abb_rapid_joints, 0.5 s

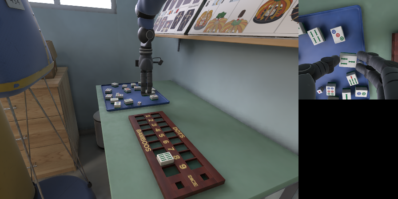R joints 103 13 -114 117 -66 1 -70, 587 59 873, 1 0 -100, -14 -99 0, 36, tips 0 -30 177, 15 28 178, -15 28 178. Torso joints 689. Camera 406 -655 1141, 25 88 -40, 96 -26 3
MoveAbsJ [103.1,13.3,-113.8,117.4,-65.9,1.5,-70.2], vmax, fine, tool0;
g_MoveTo 35.9;
Set_thumb [0.0,-30.3,176.7];
Set_index [15.2,28.2,178.3];
Set_middle [-15.2,28.1,178.3];
Set_torso [689.1];

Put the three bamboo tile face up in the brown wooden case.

MoveAbsJ [103.6,20.0,-114.0,123.1,-67.1,0.2,-51.5], vmax, fine, tool0;
g_MoveTo 21.0;
Set_thumb [0.0,-24.0,175.2];
Set_index [15.2,24.0,176.9];
Set_middle [-15.2,24.0,176.9];
